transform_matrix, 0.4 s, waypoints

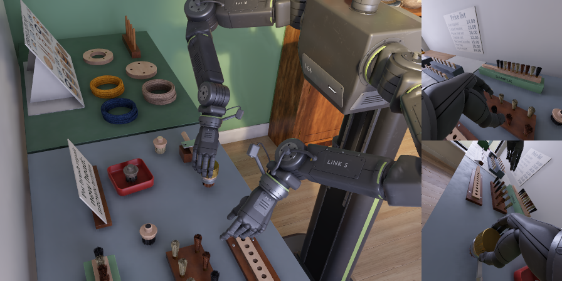R 411 -24 934, 0 0 -100, 48 88 0, 44, tips 13 13 104, 18 69 105, 3 69 105, -11 61 103, -23 64 92. L 483 267 1030, 43 -34 -84, -60 -80 1, 29, tips 13 -11 104, 13 -68 105, 5 -36 62, -9 -34 55, -18 -33 50. Base. Camera 757 801 1707, -31 -74 -60, -94 34 6
right matrix: -0.879 0.477 -0.005 0.411 0.477 0.879 -0.002 -0.024 0.003 -0.004 -1.000 0.934; gripper: 0.044; thumb: 0.013 0.013 0.104; index: 0.018 0.069 0.105; middle: 0.003 0.069 0.105; ring: -0.011 0.061 0.103; little: -0.023 0.064 0.092
left matrix: 0.669 -0.603 0.434 0.483 -0.502 -0.798 -0.335 0.267 0.548 0.007 -0.836 1.030; gripper: 0.029; thumb: 0.013 -0.011 0.104; index: 0.013 -0.068 0.105; middle: 0.005 -0.036 0.062; ring: -0.009 -0.034 0.055; little: -0.018 -0.033 0.050
base: 0.000 0.000 0.000

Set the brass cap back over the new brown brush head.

right matrix: -0.879 0.477 -0.004 0.411 0.477 0.879 -0.002 -0.025 0.003 -0.004 -1.000 0.925; gripper: 0.029; thumb: 0.017 0.058 0.084; index: 0.017 0.040 0.097; middle: 0.004 0.053 0.101; ring: -0.010 0.060 0.102; little: -0.023 0.065 0.092
left matrix: 0.669 -0.603 0.434 0.483 -0.501 -0.798 -0.335 0.267 0.549 0.006 -0.836 1.030; index: 0.013 -0.067 0.105; middle: 0.005 -0.037 0.061; little: -0.018 -0.033 0.049
